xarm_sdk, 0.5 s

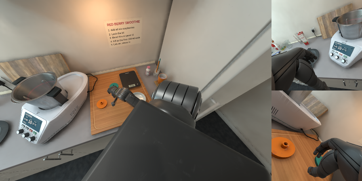R 462 -288 104, 30 -6 -95, 94 -17 31, 33, tips 13 16 104, 19 62 105, 5 62 105, -8 34 56, -18 33 50. L 575 362 352, -7 -24 -97, -99 15 4, 78, tips 12 6 105, 17 -85 105, 3 -85 105, -11 -85 102, -24 -85 87. Base. Head -57 54. Camera 93 -60 692, 32 -50 -80, -84 -55 0
right.set_servo_cartesian([461.9, -288.3, 104.1, 162.2, 0.5, 79.7])
right.set_gripper_position(352)
right.move_thumb(12.9, 16.2, 104.4)
right.move_index(19.5, 62.0, 105.0)
right.move_middle(5.1, 62.4, 104.9)
right.move_ring(-8.2, 33.7, 55.7)
right.move_little(-18.1, 32.6, 50.3)
left.set_servo_cartesian([574.9, 362.5, 351.6, 177.9, -14.1, -97.9])
left.set_gripper_position(823)
left.move_thumb(12.2, 6.0, 104.6)
left.move_index(17.4, -84.7, 105.2)
left.move_middle(2.9, -84.6, 105.1)
left.move_ring(-11.0, -84.9, 102.3)
left.move_little(-23.8, -84.9, 87.5)
base.move(0.0, 0.0, 0.0)
head.move(-56.8, 53.6)

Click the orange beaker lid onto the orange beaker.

right.set_servo_cartesian([514.5, -205.4, 85.6, 173.3, 0.1, 90.1])
right.set_gripper_position(357)
right.move_thumb(13.0, 15.9, 104.4)
right.move_index(19.5, 62.1, 105.0)
right.move_middle(5.0, 62.3, 104.8)
right.move_ring(-8.1, 34.1, 55.6)
right.move_little(-17.0, 32.7, 50.3)
left.set_servo_cartesian([575.0, 362.7, 351.5, 177.9, -14.1, -97.9])
left.set_gripper_position(821)
left.move_thumb(11.8, 6.5, 104.7)
left.move_index(17.5, -84.7, 105.2)
left.move_middle(2.9, -84.8, 105.1)
left.move_ring(-11.0, -85.1, 102.2)
left.move_little(-23.8, -85.2, 87.4)
base.move(0.0, 0.2, 0.0)
